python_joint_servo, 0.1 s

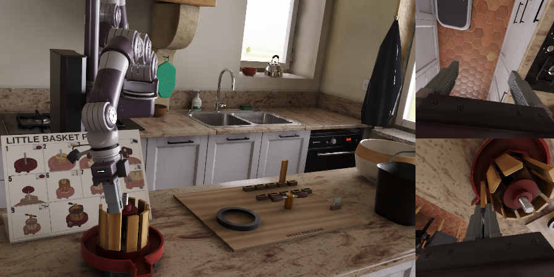R joints 121 66 7 57 16 50 -96, -178 -675 182, 17 -12 -98, 58 82 1, 8. L joints 60 -9 30 120 0 40 -60, 188 414 355, 0 0 -100, 0 100 0, 94. Torso joints 997. Base. Camera -498 -1582 623, 51 82 -26, 86 -50 10
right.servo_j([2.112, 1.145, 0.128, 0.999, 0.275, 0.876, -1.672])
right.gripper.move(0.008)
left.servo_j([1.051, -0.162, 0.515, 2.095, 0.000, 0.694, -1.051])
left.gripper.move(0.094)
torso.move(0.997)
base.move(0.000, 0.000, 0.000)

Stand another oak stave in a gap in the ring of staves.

right.servo_j([2.111, 1.138, 0.133, 1.008, 0.277, 0.870, -1.674])
right.gripper.move(0.000)
